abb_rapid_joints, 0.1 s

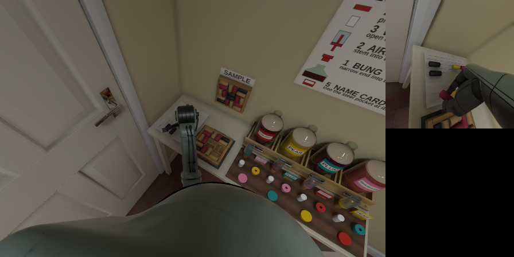R joints -27 12 112 -2 -95 -11, 539 236 73, -5 -19 -98, 81 56 -15, 7, tips 20 38 149, 21 74 150, 8 54 78, -13 51 70. Torso joints 552. Base. Head 21 55. Camera 97 26 802, 54 21 -82, 36 -93 0
MoveAbsJ [-27.0,12.5,111.9,-2.2,-95.1,-11.3], vmax, fine, tool0;
g_MoveTo 7.1;
Set_thumb [19.5,37.6,148.8];
Set_index [21.2,74.1,150.2];
Set_middle [8.1,53.6,78.4];
Set_ring [-13.4,51.0,69.7];
Set_torso [552.3];
Set_base [0.0,0.0,0.0];
Set_head [21.3,54.9];

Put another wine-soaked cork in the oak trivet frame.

MoveAbsJ [-24.0,9.9,115.9,-8.4,-99.5,-2.6], vmax, fine, tool0;
g_MoveTo 0.0;
Set_thumb [20.6,45.6,147.4];
Set_index [22.2,66.5,148.4];
Set_middle [8.1,54.0,76.4];
Set_ring [-14.2,51.8,67.7];
Set_base [0.1,0.0,0.0];
